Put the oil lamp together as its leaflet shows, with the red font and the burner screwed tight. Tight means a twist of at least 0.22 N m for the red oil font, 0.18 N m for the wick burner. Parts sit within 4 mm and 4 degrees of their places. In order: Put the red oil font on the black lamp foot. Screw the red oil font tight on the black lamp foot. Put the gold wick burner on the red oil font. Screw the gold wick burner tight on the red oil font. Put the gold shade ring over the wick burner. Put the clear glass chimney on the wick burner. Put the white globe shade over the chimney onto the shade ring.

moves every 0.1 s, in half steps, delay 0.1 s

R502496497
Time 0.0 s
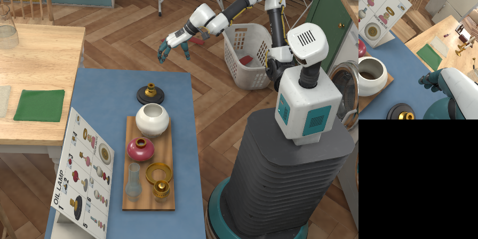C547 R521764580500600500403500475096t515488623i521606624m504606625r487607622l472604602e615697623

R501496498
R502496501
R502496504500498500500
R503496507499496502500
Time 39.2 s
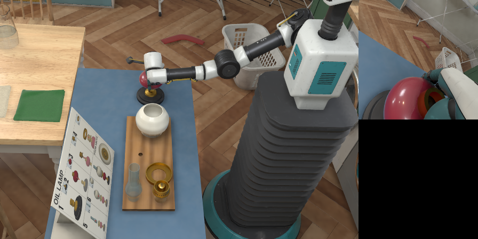C547 R496813601500600500511500599096t513485621i521610622m504609624r488603622l472602604e574759572

R502496501500492500500t501495497i500505497m500505497r500505499l500504497
R501496498500470500500t505493497i500507496m500507496r500511495l500510493
R502494497500442500500t502494496i500505497
R504496493500424500500t500498499r500508495
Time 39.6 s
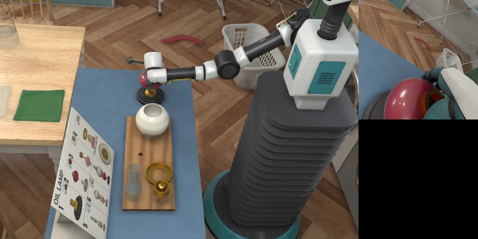C547 R496813601500600500503500600096t515479618i521615619m504614620r487609620l473605602e576762572

R503496495500412500500r500504497
R502498497500406500500m500501500l499504497
R504498498500402500500i500499500
R504496498500400500500l499504497
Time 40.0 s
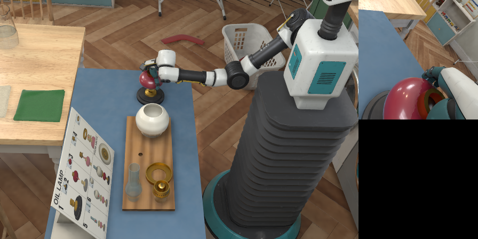C547 R496814601500600500437500578096t515477617i521617617m504617619r487617615l473611598e592779576

R504496498500402500500
R502496497500402500500
R503496495500400500500l500501499
R505496496497402501500
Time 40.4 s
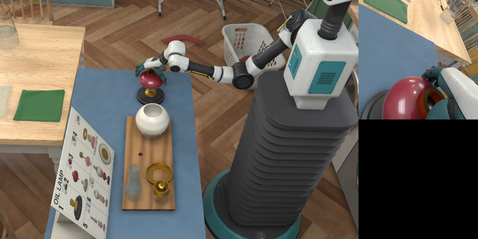C547 R497813600501600501402500518096t514477617i521616617m504617619r487618615l472614595e597783587

R504496498497400501500
R504496498498400499500
R506498499498402499500
R504496501498416499500t501505503i500492505m500495503r500496503l499493505
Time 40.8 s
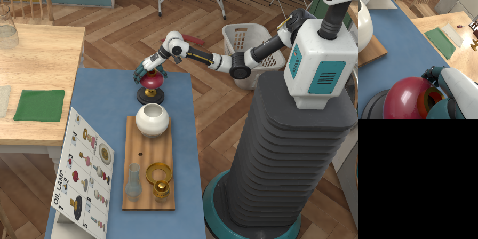C547 R497814600500600501414501449096t515477617i521616617m504617619r487618615l472613596e592777600

R503494499498454499500i500491506
R502494497498488499500i500496502m500495503r500496503
R504496498t500502501i500497502m500495503r500495503
Rt500500499m500499500r500492504l500501500
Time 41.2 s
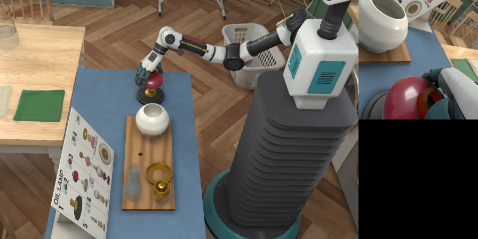C547 R497813600500600501432501426096t515481619i521610622m504613622r488614618l472604603e589774603

Rt500515504i500489504m500496500
Rt501530505i500480504m500493500
R503498499500504500500t501536505i499477505m500491501
R501500498500536500500i499478505m500489502r500499500l500499501
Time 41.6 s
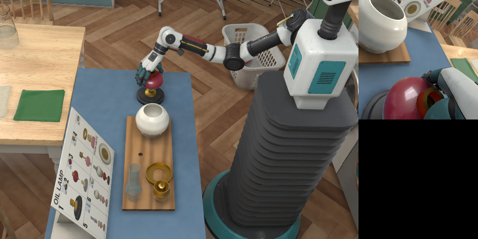C547 R497813600500600500432500427096t515485621i521608623m504609622r488606622l472604602e589773603

R499500494500576500500t501533503i499476506r500497500l500498501
R499500494499602502500t500531503r500498500
R498500496501612503500t499528503i499478506m500489502
R497502498501616503500t499524503i499480506m500490502r500496501
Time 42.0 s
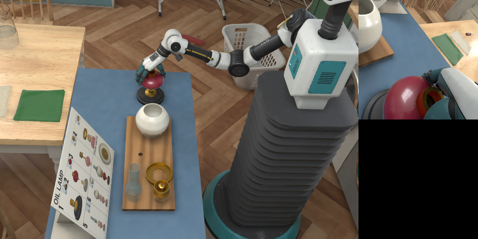C547 R498813600501600500407501464096t516487622i522610622m504610623r488604622l473600604e595780597

R495502497501616503500t499520503i499481506m500491502
R496502499502612501500t498517502i499483505m500493501r500498500
R496502499502610501500t498513502i499485505m500495501
R497504501502612501500t499509501i499487504m500497501r501501500
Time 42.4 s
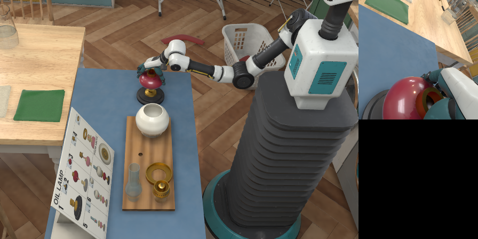C547 R497813600501600499414501552096t515485622i522611622m504609623r487602622l473599605e594780578

R499504502503614499500t499505500i499489504m500498501
R499502502503606499500t500502499i499491503m500499500
R499502502503594499500t500502500m500501500
R500502500501584498500t501505501m500501500
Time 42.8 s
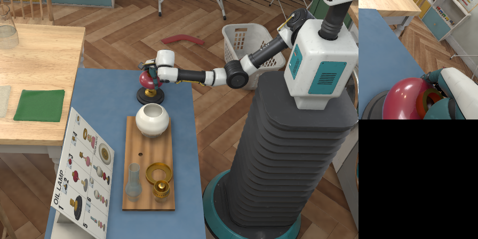C547 R496813601500600500466500594096t514483620i521610622m504608624r488603622l473599605e585772573

R504500498498556499500t501503501i500498501m500501500l500501500
R502500497498522499500t502501501i501502500r500501500
R502500497498502499500t502498499i501505497m500502498r500503500l500502499
R501498498498494499500t500496498i501505497m500505497r500505498l500503498
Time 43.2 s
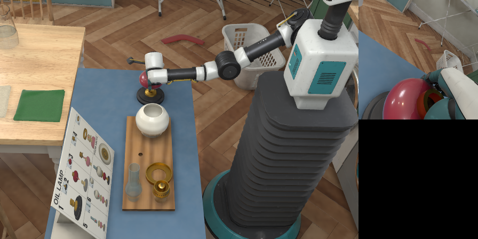C547 R496813601500600501506499600096t513481619i520610622m504609624r488604622l473600605e576761572

R502500497498468499500t506493496i501509494m500507496r500509495l500509494
R501498496498438499500t502495497i501510493m500506497r500509495l500513491
R503498495500418500500t500500499i501510492r499509495
R503494495499404502500t503502501i501507493
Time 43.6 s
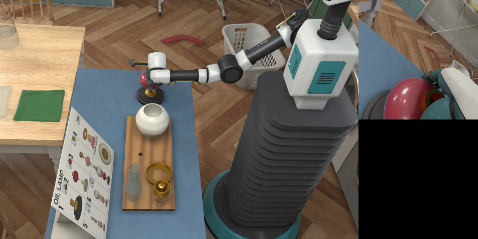C547 R496814601501600500483500599096t517475616i521617619m504616620r488613618l473607601e581768572

R505496496500394500500i500501498l499503498
R504496498500392500500t499500500i500496502
R504496498500392500500t497500500
R502496497499390502500
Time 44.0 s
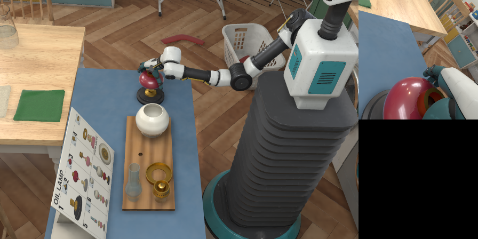C547 R497814601501600500421501562096t518477617i521621615m504617619r487618615l472614595e594780578

R502496497499386502500t499500500i500498501
R504498498498386499500
R504496498498386499500
R506496499498388499500
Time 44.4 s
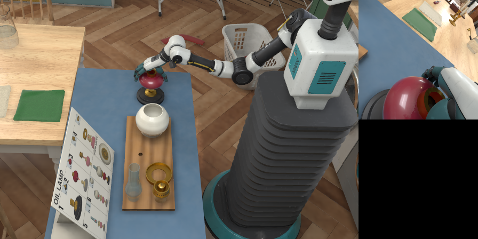C547 R497814600501600501401501486096t515477617i521617617m504617619r487618615l472614595e597782592

R506494499497396501500t500502501i500496503m500495503r500495503l500495504
R504494498497434501500t500511506i500490507r500490506
Rm500495503r500495503
R504496498t500508504m500495503r500495503l500495503
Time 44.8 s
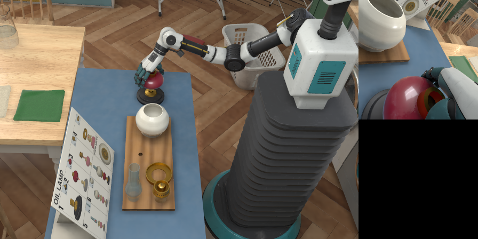C547 R497814600499600501432500427096t515479619i521613620m504613621r487613618l472610598e589774602

Rt500497497i500497501m500495503r500497502
Rt501509503i499493503m500499500r500494502l500495503
Rt500525507i499487505m500497500
Rt500538508i499481505m500494500
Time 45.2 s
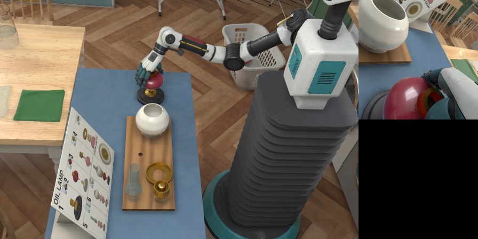C547 R497813600500600500433500426096t515481620i521611622m504609624r487606621l472604602e588773603

R503500499500518500500t500543507i499477506m500492501
R499500497500556500500t500537506i499480505m500494500
R498500496500588500500t501532506i499482505
R498502496499600502500t501529506i498484505m500495501r500499500
